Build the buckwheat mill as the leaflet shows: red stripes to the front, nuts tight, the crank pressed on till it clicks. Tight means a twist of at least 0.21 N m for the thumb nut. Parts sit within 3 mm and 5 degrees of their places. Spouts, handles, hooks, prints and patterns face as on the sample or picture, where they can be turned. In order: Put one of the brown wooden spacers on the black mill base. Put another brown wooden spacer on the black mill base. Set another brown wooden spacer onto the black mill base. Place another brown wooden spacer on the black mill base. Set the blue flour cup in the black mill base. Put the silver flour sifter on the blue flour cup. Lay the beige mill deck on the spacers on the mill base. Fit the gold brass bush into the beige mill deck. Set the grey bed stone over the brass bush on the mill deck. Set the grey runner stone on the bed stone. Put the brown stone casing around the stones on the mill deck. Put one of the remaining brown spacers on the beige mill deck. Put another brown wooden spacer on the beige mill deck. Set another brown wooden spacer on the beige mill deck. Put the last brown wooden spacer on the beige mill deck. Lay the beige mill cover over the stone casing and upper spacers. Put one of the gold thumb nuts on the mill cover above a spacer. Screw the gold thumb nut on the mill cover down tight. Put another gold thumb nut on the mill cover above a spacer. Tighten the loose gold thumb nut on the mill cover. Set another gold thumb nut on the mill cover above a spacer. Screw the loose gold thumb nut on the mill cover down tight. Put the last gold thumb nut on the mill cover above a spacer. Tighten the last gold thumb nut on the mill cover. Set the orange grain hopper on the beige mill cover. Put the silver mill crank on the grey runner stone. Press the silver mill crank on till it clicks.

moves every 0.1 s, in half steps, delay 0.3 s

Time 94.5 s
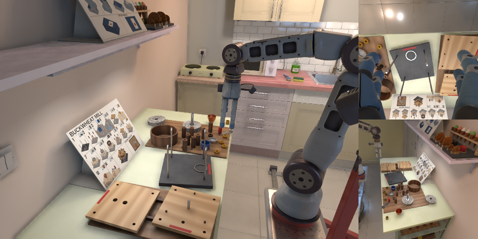C525 R551605475500600500475500403126t518426647i518574647m482574647r482426647e628530421

hold
R500496500t500504500i500496500m500496500r500504500
R500490500t500507500i500493500m500493500r500507500
R499486507500504500500t500510500i500491500m500491500r500509500
R497488517500508500500t500510500i500490500m500490500r500510500
R492498530500512500500t500508500i500490500m500490500r500510500
R489510538502516499500t500506500i500489500m500489500r500511500
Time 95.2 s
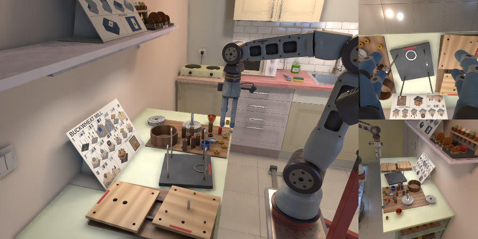C525 R551604475500600500475500403120t518432647i518568647m482568647r482432647e628530421

R487520548502522499500t500505500i500489500m500489500r500511500
R488526554502526499500t500506500i500489500m500489500r500511500
R485532558502530499500t500507500i500489500m500489500r500511500
R485534558504532498500t500507500i500489500m500489500r500511500
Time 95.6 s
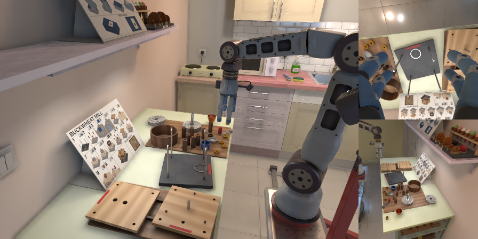C525 R549604482500600500465500406097t518442647i518555647m482555647r482445647e624530423

R485534558504534498500t500508500i500489500m500489500r500511500
R487534557504536500500t500508500i500489500m500489500r500511500
R487534557504538500500t500509500i500489500m500489500r500511500
R486534555504540500500t500509500i500488500m500488500r500512500
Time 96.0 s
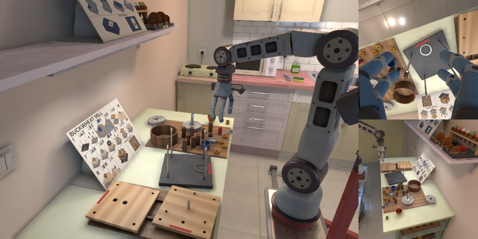C525 R547611494502600501446502416075t518451647i518542647m482542647r482458647e616529429

R486536555504540500500t500509500i500494500m500494500r500506500
R486536555504540500500t500510499i500495499m500495499r500505499
R486538555504540500500t500510500
R487536557504542500500t500505500i500498500m500498500r500502500
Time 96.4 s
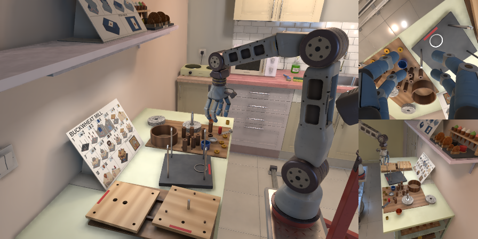C525 R544618505502600503425504434051t518462647i518528647m482528647r482472647e608529437

R488536554505542502500t500505500
R488538554505542502500t500504499i500494499m500494499r500506499
R488538554505542502500t500510497i500486496m500486496r500514496
R485540553504542500500t500501500i500501500m500501500r500499500
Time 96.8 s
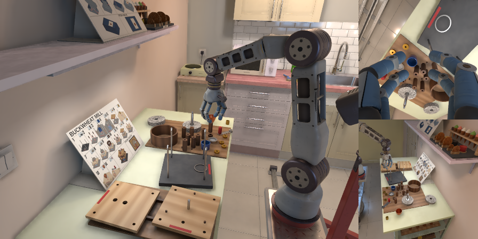C525 R541625517504600505409505458038t518472647i518526647m482526647r482474647e600531446

R487540552505542502500t500498501
R487540552505540502500
R488538554505540502500
R485540553505538502500
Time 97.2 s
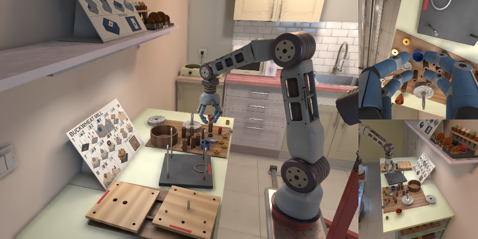C525 R538633528505600507401506487026t518478646i518520645m482520645r482480645e593534455

R487540552505538502500
R489542552505536502500
R487542552505534502500
R486542551505532502500
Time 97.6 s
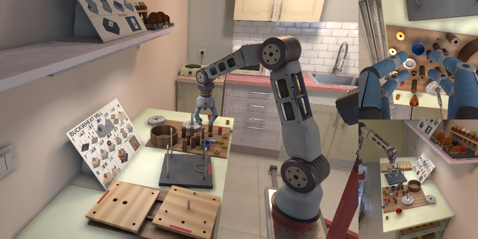C525 R536642539506599508401504516034t518475647i518525646m482525646r482475646e587539465

R487542548505530502500
R489542547505528502500
R491540542505522502500
R493536532503518501500
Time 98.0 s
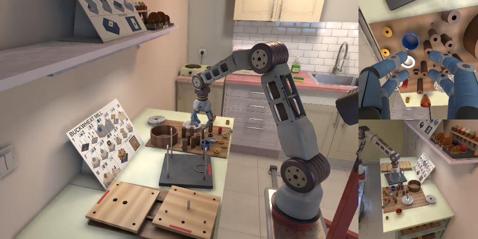C525 R533650549507599510408503539034t518475647i518525646m482525646r482475646e581545474

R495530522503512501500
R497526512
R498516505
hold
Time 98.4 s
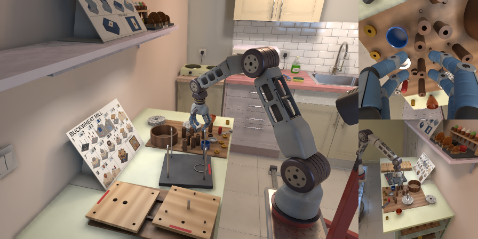C525 R531658557508599511415501553034t518475647i518525646m482525646r482475646e577551482

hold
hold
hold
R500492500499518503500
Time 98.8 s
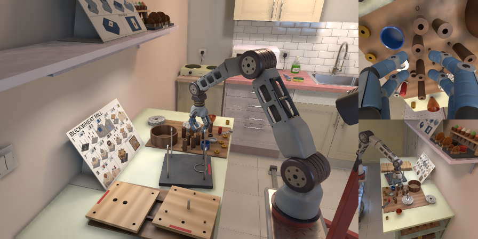C525 R531661558508599512416500554034t518475647i518525646m482525646r482475646e575553484

R501486502498538505500
R501486502498562510500
R500494500498580510500
R500500500498588510500
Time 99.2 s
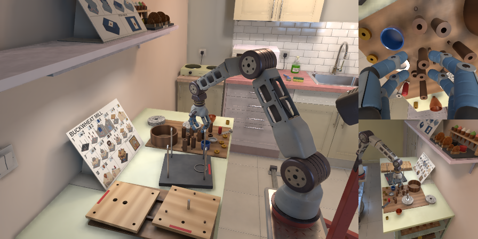C525 R531660558508599511420500560034t518475647i518525646m482525646r482475646e576553484

R501504502495590509500
R501504502494590507500
R501506502495592504500
R501506502495592504500
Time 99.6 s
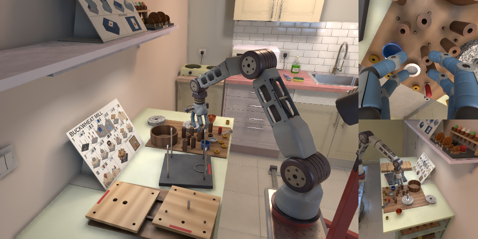C525 R531659558506600506464497593034t518475647i518525646m482525646r482475647e576553485

R501506502495590503500
R500504500494590501500
R498504501496590500500
R501504502495590498500
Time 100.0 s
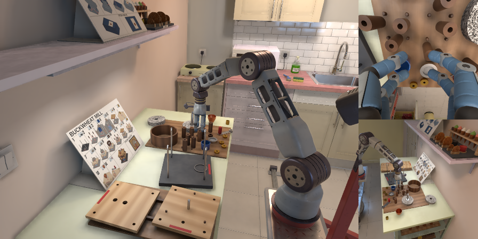C525 R531660558504600499528500596034t518475647i518525646m482525646r482475647e576555488

R501506502492590497500
R501506502491592495500
R501506502491590495500
R501508502493578494500
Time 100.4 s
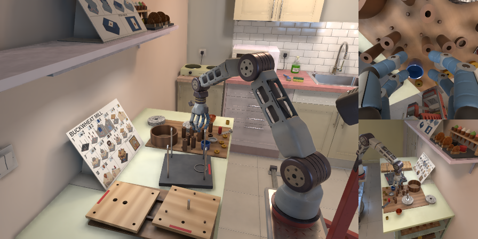C525 R531661558502600493579503561034t518475647i518525646m482525646r482475647e576557490

R501512502495562494500
R500508500496536495500
R500504500499514498500
hold
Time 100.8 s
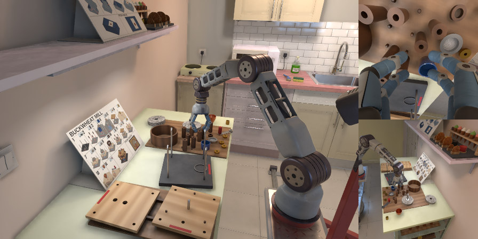C525 R531663558499599487600501506034t518475647i518525646m482525646r482475647e576559493

R500500500500500500500
hold
hold
R500506504
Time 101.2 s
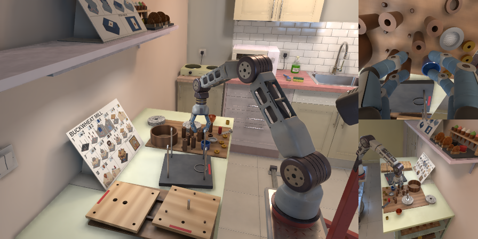C525 R531663558500599486600500495034t518475647i518525646m482525646r482475647e576560494

R502510508
R502516510
R503516507
R502518504
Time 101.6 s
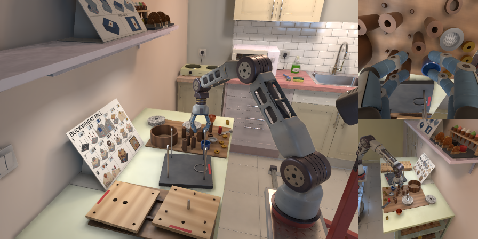C525 R531664559499599486600500495034t518475647i518525646m482525646r482475647e576560495

R501516502
R500518500
R500518500t500502500i500499500m500499500r500502500
R500512500t500505500i500495500m500495500r500505500
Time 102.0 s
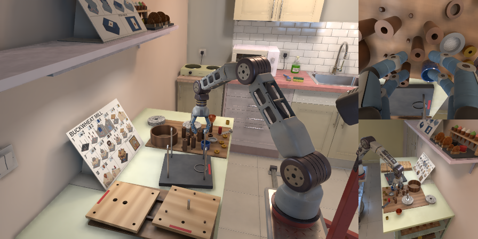C525 R531667560499599486600500495034t518475647i518525646m482525646r482475647e576562496

R498506501t500508500i500492500m500492500r500508500
Rt500505500i500489500m500489500r500510500
Rt500505500i500495500m500495500r500505500
Rt500499500i500501500m500495500r500505500
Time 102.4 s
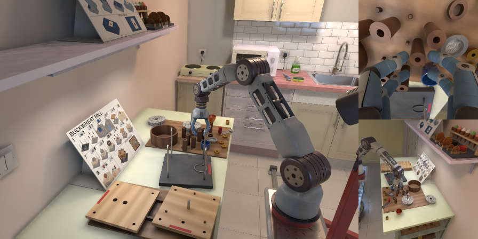C525 R531670560499599486600500495028t518479647i518522647m482522647r482478647e575563497

Rt500505498i500495497m500497498r500503498
Rt500508497i500488496m500492497r500508497
Rt500510497i500486495m500491496r500509496
R502498499
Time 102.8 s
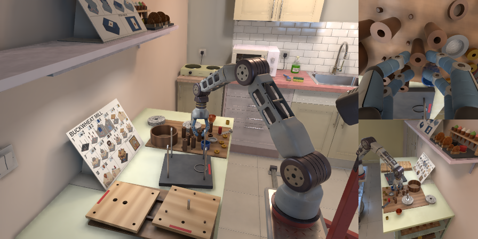C525 R531670560499599486600500495023t518481647i518520647m482514647r482486647e575564497

hold
hold
Ri500487496
R498498501
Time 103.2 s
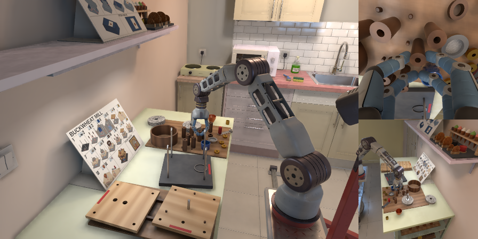C525 R531670560499599486600500495020t518482647i518518646m482507643r482493643e575563497

R498488501
R500472500
R501450497500498500500
R501430493
R502410475500494500500
R503398454500492500500
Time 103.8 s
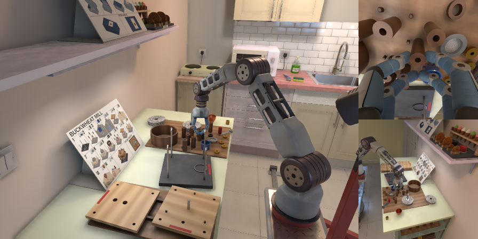C525 R531668560499599486600500495020t518482647i518518647m482507643r482493643e576563497

R505400429499490503500
R504412414498488501500
R503420403498488501500
R504424399498488501500
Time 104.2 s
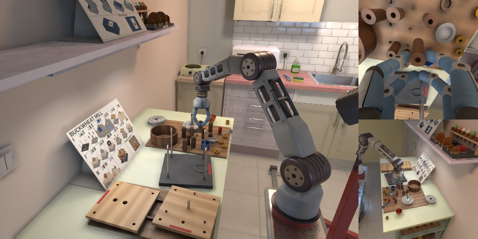C525 R532651556500599486600500499020t518482647i518518647m482507643r482493643e579555489

R507424397498488501500
R505426398498488501500
R504432396498490501500
R504444399498490501500
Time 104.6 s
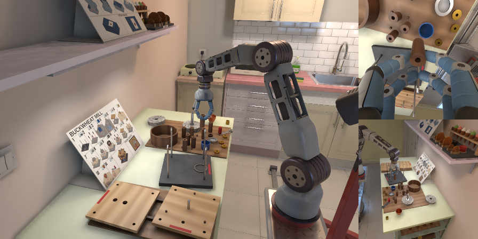C525 R533633537500599486600501507020t518482647i518518647m482507643r482493643e585542472

R503478421
R501512451
R501522478
R501510493
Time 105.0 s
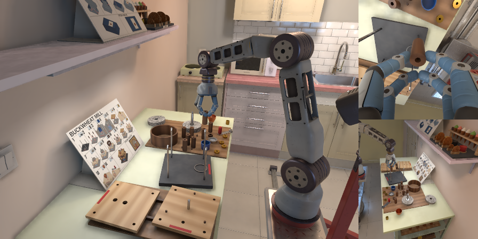C525 R534619516500599485599502515020t518482647i518518647m482507643r482493643e594534455

hold
hold
hold
R500504500
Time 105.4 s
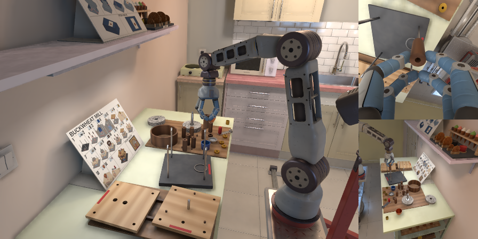C525 R534621509500599485599502516020t518482647i518518647m482507643r482493643e596533451

R501510502
R501512502
R500510500
R500508500
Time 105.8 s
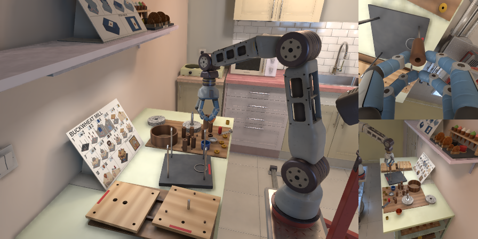C525 R534622509500599485599502516020t518482647i518518647m482507643r482493643e596533451

R500508500
R500506500
hold
R500502500
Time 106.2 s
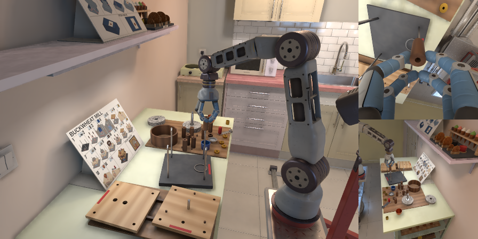C525 R534624509500599485599502516020t518482647i518518647m482507643r482493643e595533452

hold
hold
R500518500
R500548500497498499500
R499570503488498497500
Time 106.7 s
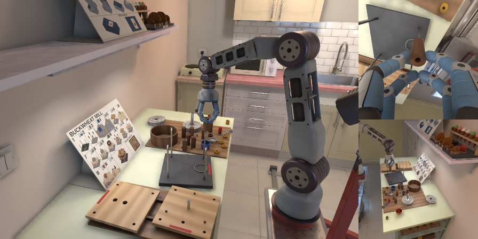C525 R534625509500599485599502516020t518482647i518518647m482507643r482493643e595533452

R498576505474500497500
R499572507466500494500
R499566507464500493500
R499566507463500495500
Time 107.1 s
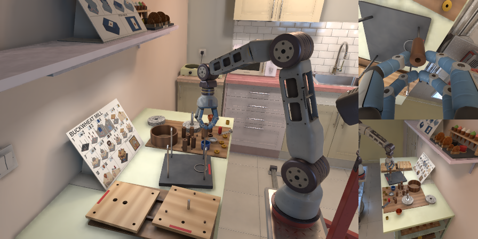C525 R534635509502598479599502516020t518482647i518518647m482507643r482493643e592535456

R499570507463500495500
R499576507470500497500
R498580505481498498500
R501566502
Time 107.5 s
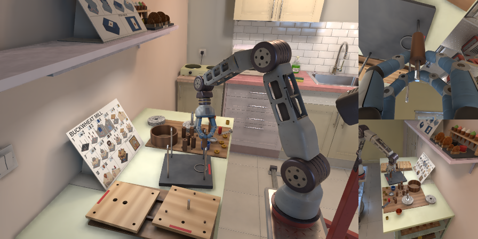C525 R534649510505589455599502516020t518482647i518518647m482507643r482493643e582543472

R500546500497500499500
R500522500
hold
hold
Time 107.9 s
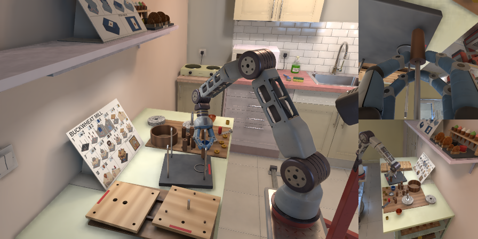C525 R534663510508583444599502517020t518482647i518518647m482507643r482493643e575553484

hold
R500502500t500507498i500492498m500499500r500501500
Rt500502499i500498499
Rt500499500i500501500m500501500r500499500
hold
Rt500499500m500501500r500499500
R500498500t500499500i500501500m500502500r500498500
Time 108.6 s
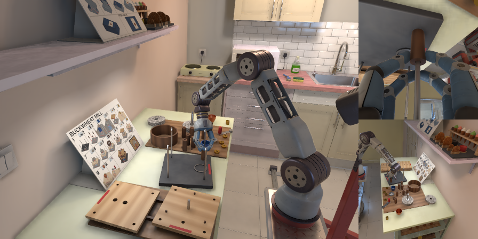C525 R534665510508583444599502516021t518482647i518518647m482507643r482493643e574554485

Rt500496500i500503500m500504500r500496500
Rt500494500i500507500m500511502r500489502
Rt500496500i500505500m500512503r500488503
Ri500502499m500511502r500489502
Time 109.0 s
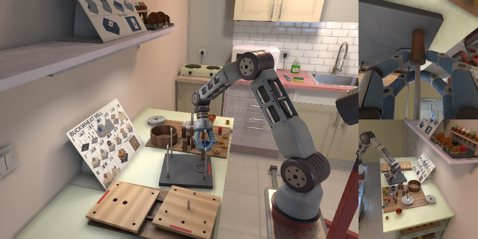C525 R534665510508583444599502516024t518480647i518520647m482508643r482492643e574554485

R500498500i500500499m500507501r500493501
R500482500r500496501
R500462500i500500501
R500432500i500500501
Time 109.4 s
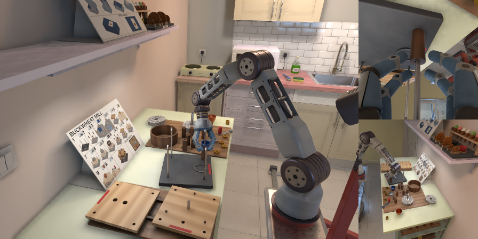C525 R534665510508583444599502516034t518475647i518525647m482520646r482480646e574554485

R500406500i500501500m500502500r500499500
R500388500503500501500r500499500
R497386508507498501500m500501501
R489406534516496501500
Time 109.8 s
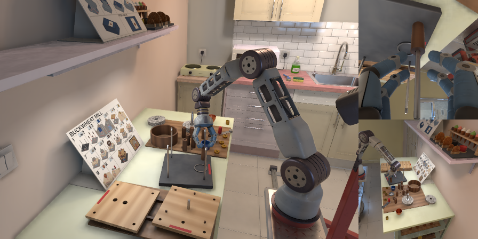C525 R534657510508583444599502516034t518475647i518525647m482524646r482476647e576552483

R478440566524494504500
R470492587529494506500
R468538592532494507500
R469570590534492506500
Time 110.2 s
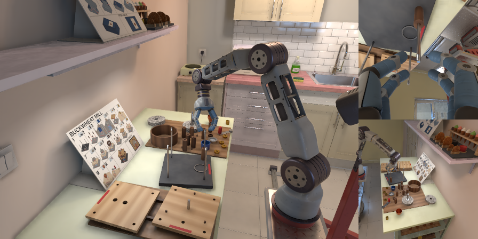C525 R533636513507586449598502518035t518475647i518525646m482525647r482475647e581545475

R472584582533492504500
R477596564530494503500
R484602545526494503500
R491590524
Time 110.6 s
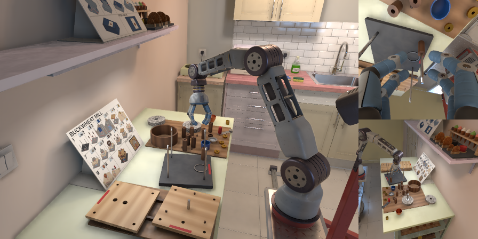C525 R527640532505595469597502523035t518475647i518525646m482525647r482475647e578549479

R496570511
R499536503503500501500
R500514500
hold
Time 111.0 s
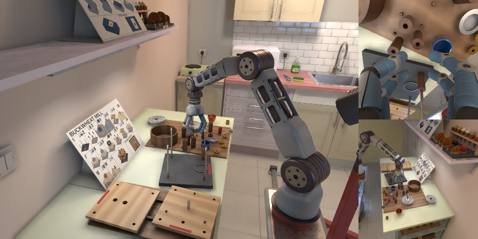C525 R523659542504599485596500527035t518475647i518525646m482525647r482475647e573554484

hold
R501506497
R499514498
R500522500
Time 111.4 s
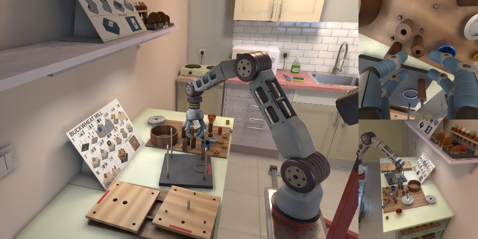C525 R523664543504599486596500527035t518475647i518525646m482525647r482475647e572556486

R500526500
R500524500
R500518500t500503500i500499501m500497500r500502500
R500512500t500507500i500496501m500494500r500505500
